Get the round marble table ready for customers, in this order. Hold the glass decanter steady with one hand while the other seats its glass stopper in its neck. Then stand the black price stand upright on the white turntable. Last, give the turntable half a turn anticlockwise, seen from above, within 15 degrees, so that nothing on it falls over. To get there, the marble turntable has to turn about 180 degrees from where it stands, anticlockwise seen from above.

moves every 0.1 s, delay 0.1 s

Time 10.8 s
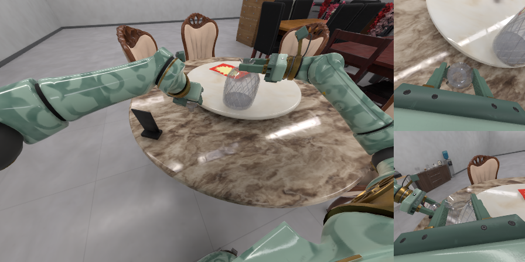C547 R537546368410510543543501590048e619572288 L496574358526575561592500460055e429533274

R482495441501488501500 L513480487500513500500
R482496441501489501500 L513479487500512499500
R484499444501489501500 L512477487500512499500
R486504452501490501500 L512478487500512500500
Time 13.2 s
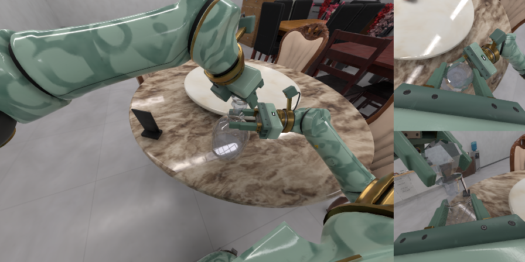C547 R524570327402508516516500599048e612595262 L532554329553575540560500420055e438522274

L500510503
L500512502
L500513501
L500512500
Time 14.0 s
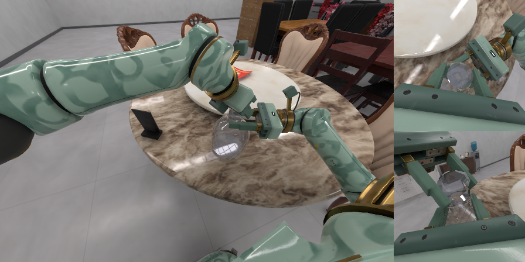C547 R524570327402508516516500599048e612595262 L532563330553574540560500420055e438528276

L500513500
L500514500
L500515500
hold
L500516500
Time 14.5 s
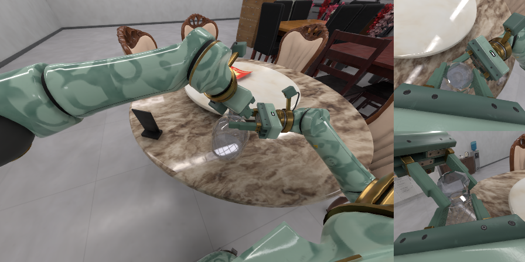C547 R524570328402508516516500599048e612595263 L531564330554573541560500420055e437529276

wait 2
L500514501
L500511501
L500507501
L500503500
L500500500
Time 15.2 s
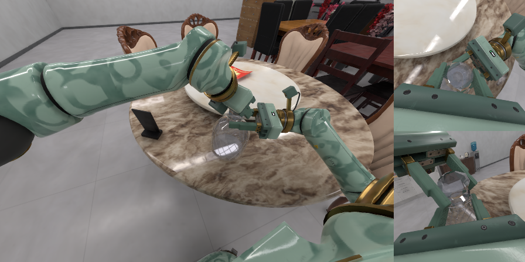C547 R524570327402508516516500599049e612595263 L532563330554574540560500420055e437529276

L500499500
L500498500
hold
hold
L500498500500500500530
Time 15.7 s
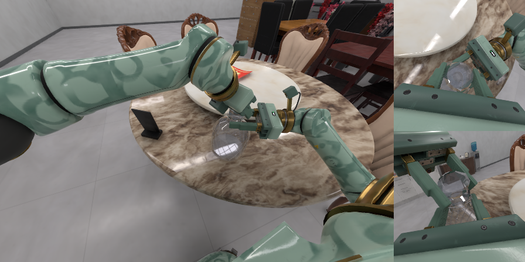C547 R524570327402508516516500599049e612595262 L532563330553575540560500420055e438528275

hold
L500500500
L500501500
L499499499
L497495497
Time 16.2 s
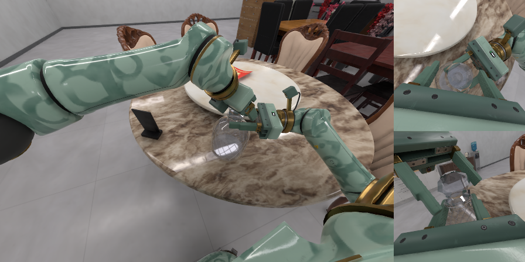C547 R524570327402508516516500599049e612595262 L532563330554575540560500420085e438528276

L493488494
L489481491
R500499499 L483476488500500501500
R500492499 L476474486499499501500
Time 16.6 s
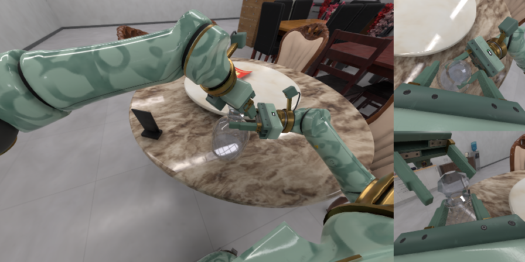C547 R524570327402508516516500599049e612595262 L529558328554575540560500420085e435525274

R500479499 L469476485498498502500
R500465499 L463480484498498502500
R501457501 L459486484498497503500
R502453506501502501500 L456492485497497504500
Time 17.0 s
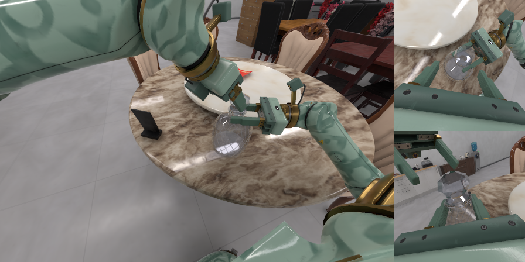C547 R524563327402508516516500599049e615591266 L516548322551576540562500421085e424518269

R504458515501505501500 L457495487497497504500
R508467526501508501500 L460495488497497503500
R512480539501511501500e506482516 L465496489497497503525
R516491550500514501500e504485514 L469497490497497503500
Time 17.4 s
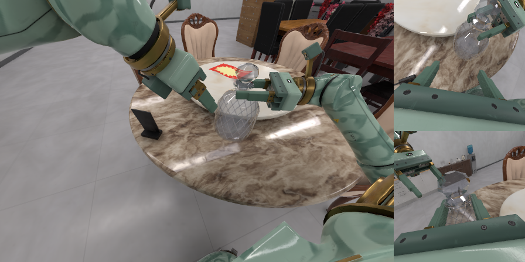C547 R526547334403508522522500598049e619581276 L499545317546580539565500424085e411515262

R518498556500517501500e502487513 L471497491497497503500
R519501559500518501500 L472497491498498502500
R520501559500518500500 L472497491498498502500
R521501559499517500500 L472497491498498502500
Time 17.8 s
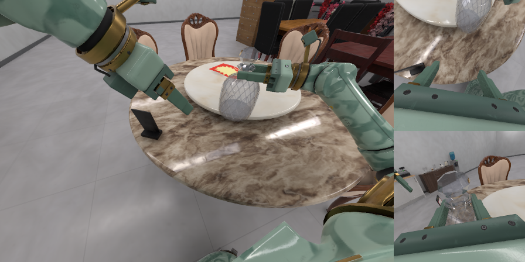C547 R533545356410507543543499590049e620576282 L486544313541583538568500427085e402513256

R521501559499518500500 L472497491498497502500
R521502559499518500500 L472496491498498503500
R521501558499518500500 L472496490497498503500
R522501557499517499500 L473496491497498502500
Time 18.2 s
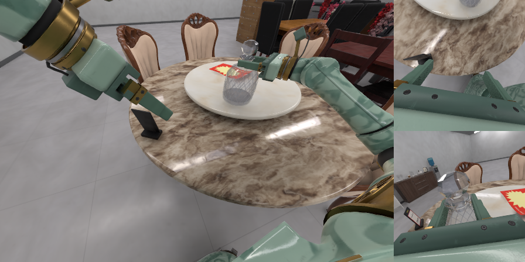C547 R541546382423507564564500577049e620567290 L474543310537585537571500429110e395513249

R522501554500517499500e490482523 L474497491498497502500
R522502551500516499500e480509524 L475497492
R517504544499513500500 L479497492499498502500
R512507534499510500500 L484498494498499501500
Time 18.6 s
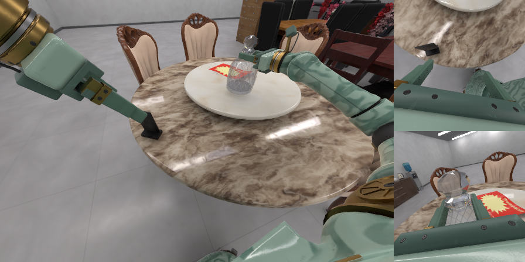C547 R549548405440507580580499560049e616561299 L463542306534587536573500432110e390512243

R508507521500507501500 L490497495499499501500
R504507510500504501500 L494498496
R501506503500502500500
R500504500
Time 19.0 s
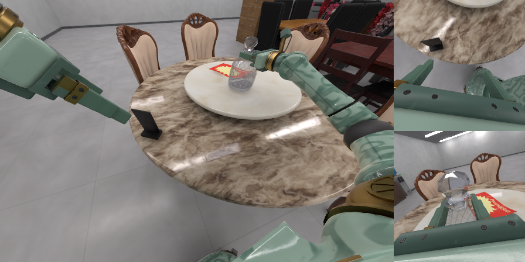C547 R553551416449508586586500551049e609566305 L458541305532588535574500433110e388512239

R500502498
hold
hold
hold
